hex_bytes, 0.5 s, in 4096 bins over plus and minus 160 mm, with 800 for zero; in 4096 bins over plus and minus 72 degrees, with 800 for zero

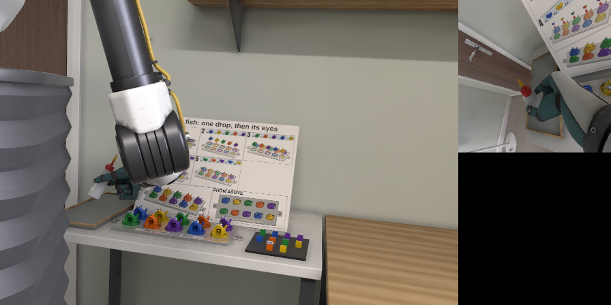R -304 235 1044, -97 23 11, 19 36 91, 14, tips 15 26 124, 15 66 126, 7 45 63, -10 42 56, -22 42 51. Base. Camera 336, 1 13 99, 100 -6 0

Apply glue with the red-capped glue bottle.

84E72F6BD847A4CABBFFF800800800800800800800800800800800800800800800800800800
